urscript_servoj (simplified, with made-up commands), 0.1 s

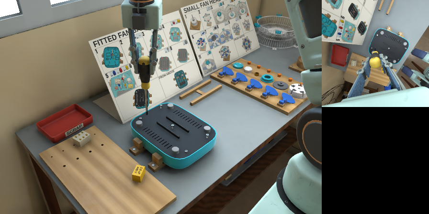R joints 21 30 20 88 -11 64 56, 559 -57 1042, 0 0 -100, -81 -58 0, 31. Torso joints 371. Base. Camera -25 461 1469, 57 -57 -59, -71 -70 -1
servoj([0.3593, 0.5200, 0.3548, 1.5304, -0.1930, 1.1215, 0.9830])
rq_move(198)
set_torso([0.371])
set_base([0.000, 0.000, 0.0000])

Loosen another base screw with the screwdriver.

servoj([0.2587, 0.5470, 0.2418, 1.4702, -0.1397, 1.1371, 1.4171])
rq_move(215)
